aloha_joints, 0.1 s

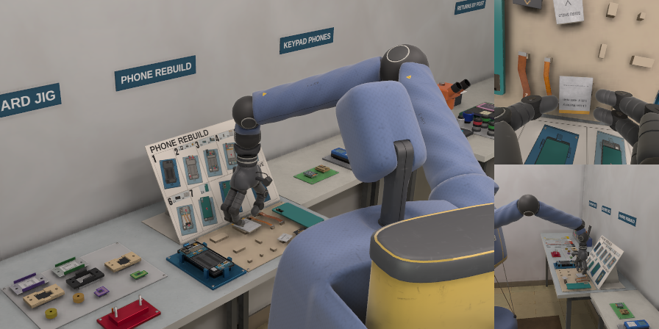R joints 118 17 -126 89 -63 27 42, 853 -67 37, 0 1 -100, -47 88 1, 54, tips 0 -39 163, 15 37 165, -15 37 165. Torso joints 464. Base. Camera -699 555 935, 85 -34 -40, -37 -93 1
[2.060, 0.290, -2.203, 1.546, -1.094, 0.478, 0.732, 0.35, 0.000, -0.039, 0.163, 0.015, 0.037, 0.165, -0.015, 0.037, 0.165, 0.464, 0.000, 0.000, 0.000]

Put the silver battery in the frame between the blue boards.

[2.048, 0.291, -2.205, 1.550, -1.088, 0.458, 0.735, 0.36, 0.000, -0.039, 0.163, 0.015, 0.037, 0.165, -0.015, 0.037, 0.165, 0.464, 0.000, 0.000, 0.000]
